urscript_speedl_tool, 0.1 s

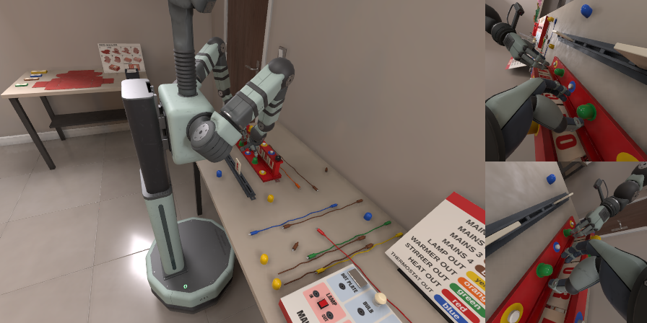R 99 624 920, 25 96 11, -33 -2 94, 45, tips 12 10 104, 20 68 105, 6 67 105, -8 33 53. L 36 649 1093, 25 97 9, -39 1 92, 46, tips 12 -10 104, 20 -69 105, 5 -68 105, -8 -35 52. Base. Camera 714, 4 60 80, 100 -7 0

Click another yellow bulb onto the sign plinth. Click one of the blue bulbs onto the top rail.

speedl(in_tool([-0.107, -0.166, -0.127, 0.11, 0.10, 0.62]), a=5) # right
rq_move(89) # right
set_thumb([0.000, 0.000, 0.000]) # right
set_index([0.000, 0.000, 0.000]) # right
set_middle([0.000, 0.000, 0.000]) # right
set_ring([0.000, 0.000, 0.000]) # right
speedl(in_tool([-0.003, -0.132, -0.061, 0.03, 0.01, 0.10]), a=5) # left
rq_move(87) # left
set_thumb([0.000, 0.000, 0.000]) # left
set_index([0.000, 0.000, 0.000]) # left
set_middle([0.000, 0.000, 0.000]) # left
set_ring([0.000, 0.000, 0.000]) # left
set_base([0.000, 0.000, 0.00])
